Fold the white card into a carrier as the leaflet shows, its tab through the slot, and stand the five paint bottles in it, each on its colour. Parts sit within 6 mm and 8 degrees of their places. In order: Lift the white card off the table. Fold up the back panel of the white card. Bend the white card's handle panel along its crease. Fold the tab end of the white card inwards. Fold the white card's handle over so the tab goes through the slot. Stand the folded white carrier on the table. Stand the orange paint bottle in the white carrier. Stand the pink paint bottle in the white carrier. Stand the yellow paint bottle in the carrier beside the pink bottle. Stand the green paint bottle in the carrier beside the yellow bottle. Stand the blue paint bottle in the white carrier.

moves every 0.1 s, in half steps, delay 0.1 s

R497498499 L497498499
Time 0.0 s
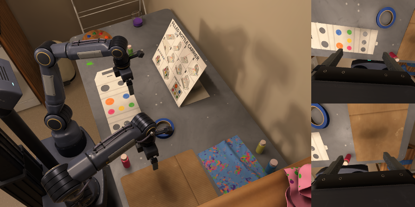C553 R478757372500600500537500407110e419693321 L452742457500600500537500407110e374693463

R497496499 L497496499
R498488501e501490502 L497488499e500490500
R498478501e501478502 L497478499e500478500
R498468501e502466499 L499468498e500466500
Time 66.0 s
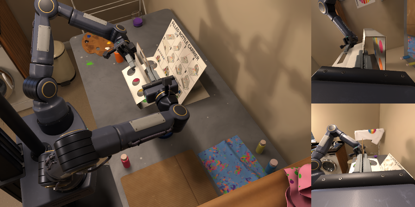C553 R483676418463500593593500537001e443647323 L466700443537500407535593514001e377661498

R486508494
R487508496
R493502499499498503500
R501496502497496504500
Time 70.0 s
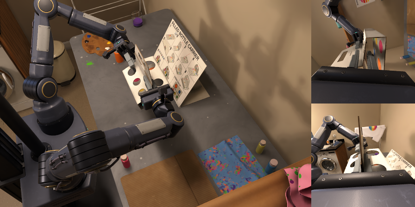C553 R479692423463500593593500537003e450651325 L466700443538500407535593514020e376661498

L481504546499500503503
L484512556497500506500
L497528551492500515500
L516548539490502528500
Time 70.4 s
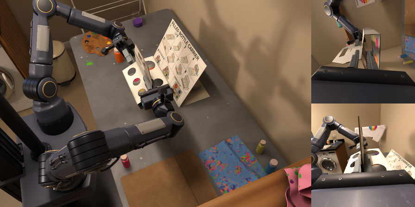C553 R479692423463500593593500537003e450651325 L464702453538500408531594513023e375663500

L529552516489502531500
L534544487491500525500
L531524459494500514500
L528508440e530514500
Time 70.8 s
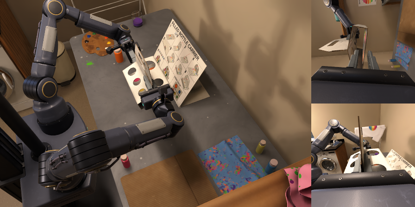C553 R479692423463500593593501537003e450651325 L470712454537500407513599505023e383669503

L525500440
L519498450
R497498499 L511498465500498500477
L504498482
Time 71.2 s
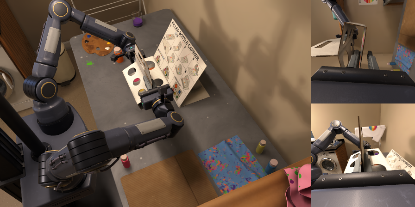C553 R479692423463500593593500537003e450651325 L475712443537500407512599505023e387670502

hold
hold
hold
hold
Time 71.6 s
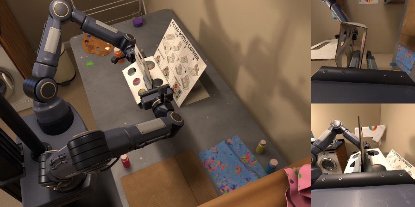C553 R479693423463500593593501537003e450651325 L475712442537500407512599504004e387670502

hold
L499502503
hold
hold
L492498497499498507500
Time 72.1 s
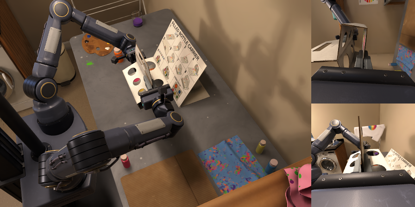C553 R480693423463501593593501537003e450651325 L475712442537499407513599504001e388670502

L484494495497498511500
L479492491496500513500
L478490489496500513500
L480484488495502512500
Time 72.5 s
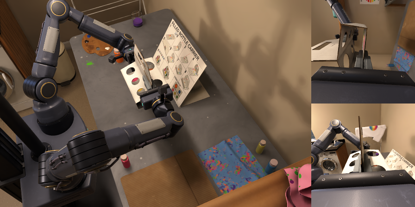C553 R479692423461499592592502539003e450651325 L472711441539501408504600502001e385667501

L482480487495504507500
L483474489496504505500
L485472488496504502500
L489476488497506499500
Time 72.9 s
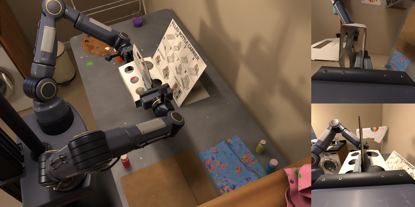C553 R478691423460497592592501540003e451652325 L470708440540502409498600501001e382663499

L492484489
hold
hold
L496488493
L502486495
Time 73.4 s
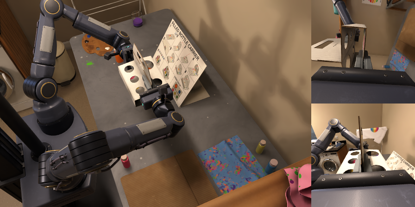C553 R478691423460497592592501540003e451652325 L470708440540502408496600501001e382663498

L504484495
L507484496
hold
hold
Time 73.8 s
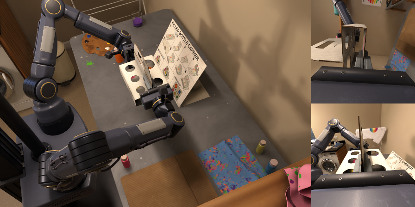C553 R479691423462497593593500538003e450652325 L472707440538502408497600501001e383663499

hold
hold
L500500496
L500510496
L498508496
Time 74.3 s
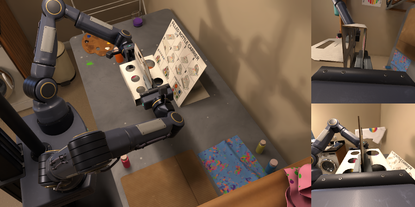C553 R479692423462498593593500538003e450652325 L472707440538502407498600501001e384664499

hold
hold
hold
L498498496499500498521
hold
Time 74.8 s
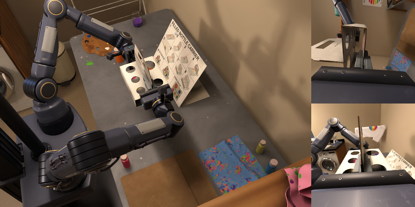C553 R479692423462500593593500538003e450651325 L472708440538500407498600500001e384665500

hold
hold
hold
hold
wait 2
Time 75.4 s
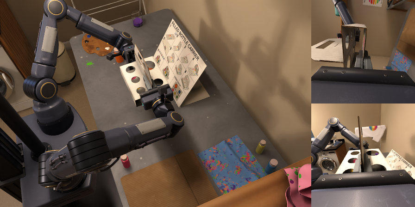C553 R479692423462500593593500538003e450651325 L472708440538500408499600499001e384665500

hold
hold
L497500504
L490500519
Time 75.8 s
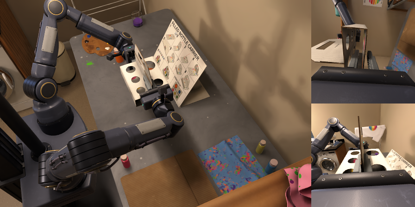C553 R479692423463500593593501537003e450651325 L472708440538500407499600499022e384665500

R497500499499500498500 L480500540
R496500500498500496500 L472502562501500497500
R496500500498500496500 L466500569502502495500
R494502501497498495500 L469486561510510488500e480504508
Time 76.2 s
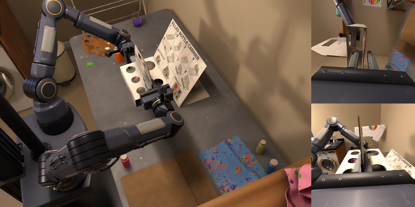C553 R479693423463501593593499537003e450651325 L468709450538500407500600500022e380665501

R493504499495498491500 L473470543518516484500
R493504499494500489500 L477454525528524476500
R491504500494500489500 L480442513537528472497
R491508500494498489500 L478440509540528468500
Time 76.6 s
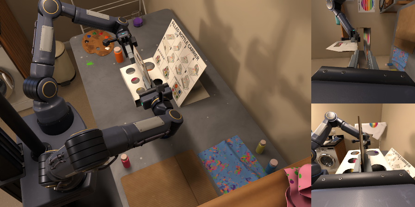C553 R478694424462507592592495538003e448650325 L463702458526510404515598514022e378662499

R492508502494498488500 L475444513538526469500
R490508503493498486500 L472448515538524469500
R490506503493500486500 L470450516540524468500
R489508501494500488500 L468454512543524466500
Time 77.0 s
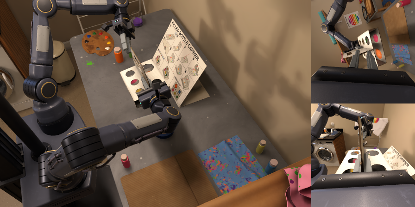C553 R477696425462515591591489540003e446648326 L458690462513533407541584536019e375655493

R489508501494498488500 L473462505541522467500
R491508500494498488500 L483470493542520469500
R491508500494500489500 L488476481545518470500
R491506500495500491500 L497482468545518470500
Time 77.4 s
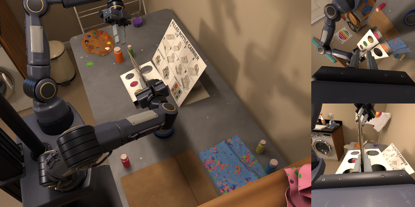C553 R475697425463522590590483541003e444647326 L453683462511558419565557550019e371648485

R492504502495498491500 L504482455546518471500
R496504500496498493500 L513484448547516473500
R497504499498500496500 L518482443548514475500
R496502500499500498500 L521478441549514477500
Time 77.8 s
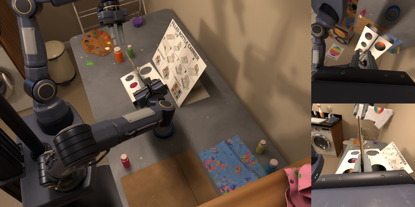C553 R474699426464527589588479542003e443646326 L455680453516579441580524555019e368643477

R496500500499500498500 L523474441549516477500
L528474440550514479500
L528480440548514479500
L529502451536510483500e534500491
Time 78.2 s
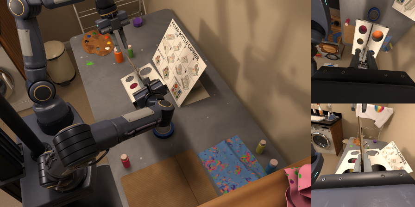C553 R474699426464528589588479542003e443646326 L460675441525592470587492548019e372641472

L526528464524506490490
L525558478512502496500
L523570483504502498500
L517562489
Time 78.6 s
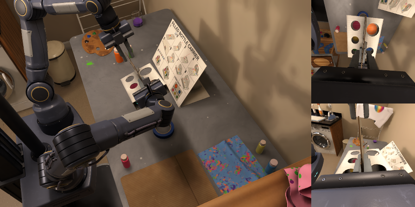C553 R474699426464528589588479542003e443646326 L466683433530594484588479542008e377642472

R497498499 L511544492
L506526495
L505518497
L504516498
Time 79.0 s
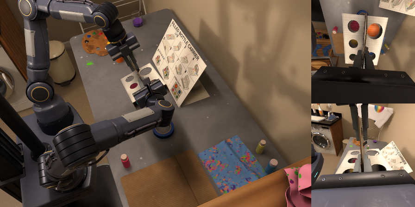C553 R474699426464528589588479542003e443646326 L469691432530594483588479542008e380642472

L504516498
L503518496
L503520496
L504522495
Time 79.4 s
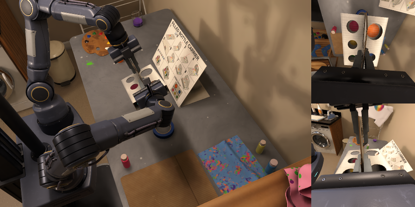C553 R474700425465529589588479542003e443646326 L470694431531594483588478542008e380643473

L503524496501500502500
hold
L498514496
hold
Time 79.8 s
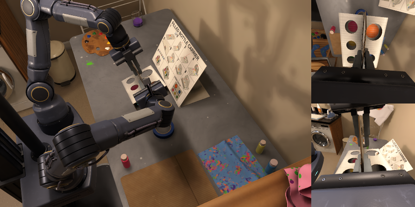C553 R474701425465530588588479542003e443646327 L471696431531593483588478542008e381643473

L498510496
L493500499
L489488501
L486480503
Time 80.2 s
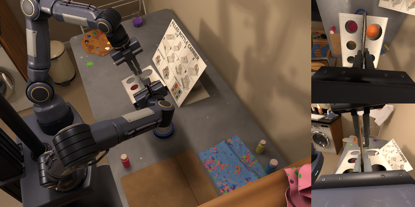C553 R474700425464529589588479542003e443646326 L471695431531594484588478542008e380643472

L485478501500502500492
L491482500500500500500
hold
hold
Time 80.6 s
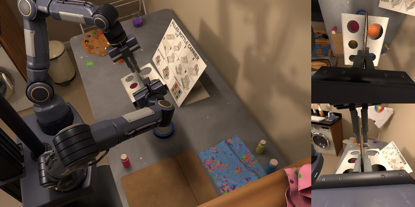C553 R474699426464528589588478542003e443646326 L469691432531594483588479542008e379642472

hold
hold
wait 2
R497498499500500500521
hold
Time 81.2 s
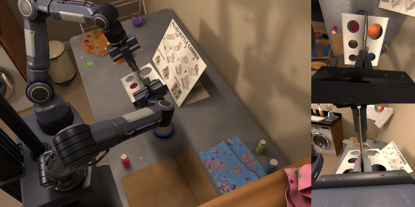C553 R474699426464528589588479542003e443646326 L469692432531594484588479542001e379642472

hold
hold
hold
hold
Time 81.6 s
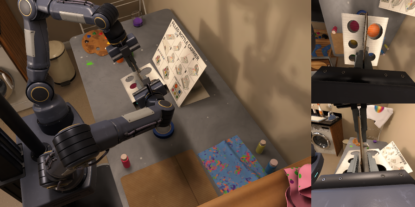C553 R474699426464528589588479542024e443646326 L469692432530594484588479542001e379642472

R502496490
R508492476
R517486455
R525478435
R528474424
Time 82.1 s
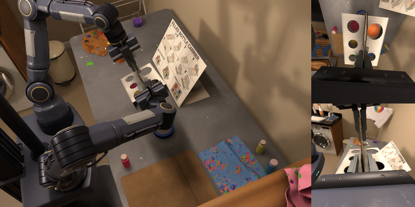C553 R476697419464528589588479542024e441646324 L469692432530594484588479542001e379642472

R529474422
R528488438 L497508506
R532512463498500501500 L495524521e493504513
R545538479495508503500 L491546539
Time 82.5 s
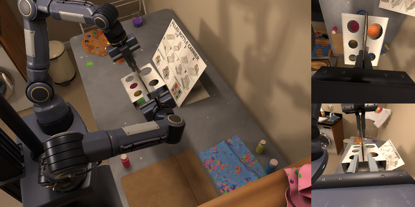C553 R483694405464528589588479542024e440646321 L469693433531594484588479542001e378642473

R562558481488522506500 L490566555501496502500
R567562476480534513500 L486580564503492505500
R564560476473542517500 L485588571505486509500
R557554479471546518500 L485588571506482511500
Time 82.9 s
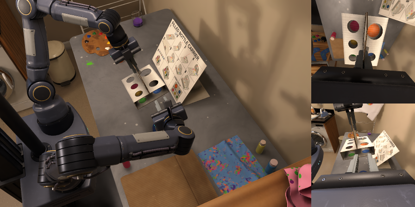C553 R496705400478536591595489528024e444648321 L467707444529595486587480545001e376643476

R554552478471548518500 L485588571505480513500
R548550475471546518500 L485588571505480513500e521518523
R543550471471546518500 L483588572505480513500e523522526
R535552468471548518500 L483588572505482513500e527522526
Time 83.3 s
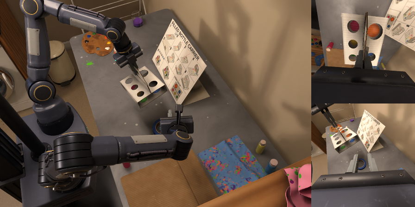C553 R507717395501553585600505495024e442646323 L465727459521597493581487557001e380647480

R529550465471548518500 L484588569504482512500e531524524
R523550461471546518500 L484586569504480512500e532528526
R517550459469546518500 L483584572505480513500e535532529
R511550456469546518500 L485582575505480513500
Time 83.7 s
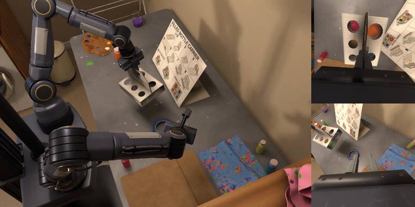C553 R514728387520571568591513460024e439644326 L462746474512599498573492568001e386652486

R504550451471546518500 L484580578502480512500
R495550448471546518500 L483576579501484511500
R489550445469548518500 L482576582503486510500
R484550443469548518500e496492561 L487578570501490506500
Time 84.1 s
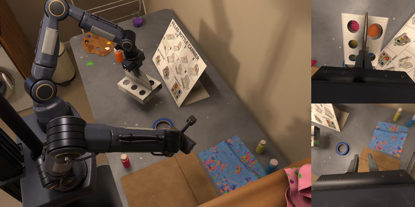C553 R514739377528586543570512430024e437642333 L459763491503600500565498576001e393661492

R477554435469548518500e499496568 L490586555
R473558431473542517500 L492580536
R469564424480534513500 L496562518502500499500e520540521
R472560429487522509500 L498544505
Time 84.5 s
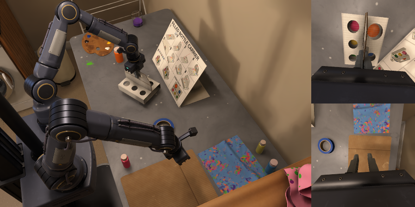C553 R510751364526595515544502410024e438641344 L457780502501600500562499579001e398670498

R478544446 L499530498
R484528465498502501500 L499518498
R492512484 L499508498
hold
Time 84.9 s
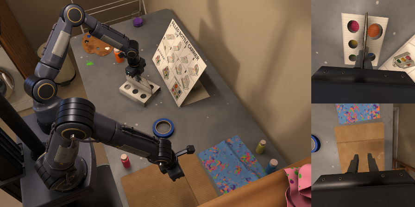C553 R506759354524597510537500407024e441643343 L457786502501600501562498579001e400673499

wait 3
L499498498500500500522
hold
hold
L497498499
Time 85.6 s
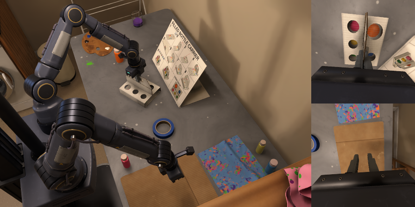C553 R506759354524597510538500407024e441643343 L458786502501600501562498579001e400673499

hold
hold
R496500500500502500531 L499494498
R481506510 L499476498
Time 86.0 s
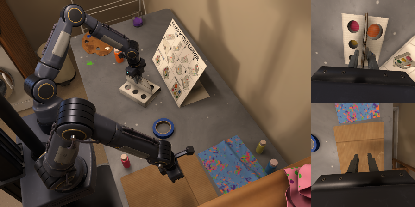C553 R506759354524597510538500407024e441643343 L457786502501600501562498579023e400673499

R461512520500506500500 L499450498
R440520531500520500500 L497422499
R428526540500538500500 L498406501e465458485
R426526541500550500500 L495414507500504500500e465466489
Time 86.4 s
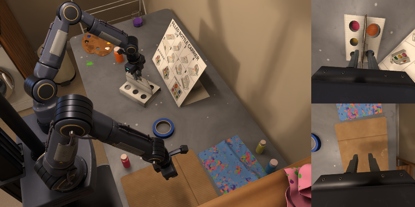C553 R497763359525597507528500404042e437641351 L457774502501600501562498579023e394665496

R429524537500558500500 L487436518501512502500e470478495
R433524533500558500500 L477468537502528504500
R433524533500560500500 L469494552503544505500
R433524533500560500500 L465510559505554504500
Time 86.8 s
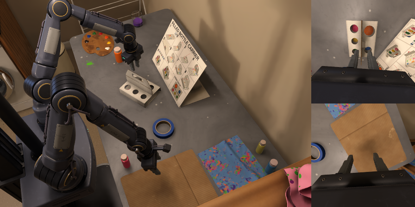C553 R483768367526597497487500401055e429643373 L454763508500600502572498569023e388663496

R432522533500558500500 L467514558506558503540
R432524533500558500500 L468514555506560503540
R432524533500558500500 L469514552507560505540e477518521
R432524533501558502500 L471514552508560503540
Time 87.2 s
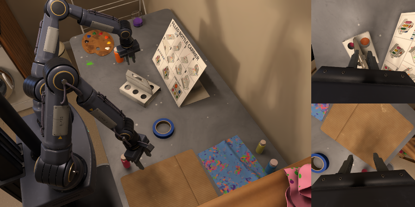C553 R469773375522596486447500415055e414650394 L448766520499600506594499533030e383666501

R430524534503556501500 L471514553507560501533
R424526540502550499500 L470514554509560500500
R420528542500540500500e411550549 L471514553509560500500
R433524535501524502500e428538531 L471514552509560500500
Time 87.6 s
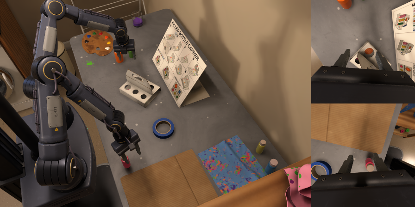C553 R453779383516596479419500442055e396661406 L442770532502599512599499490070e377668504

R452516525e455520512 L473514552508558498500
R475508513e479508502 L473514552508560498500
Re496502500 L472514551507560496500
L472514551507558496500
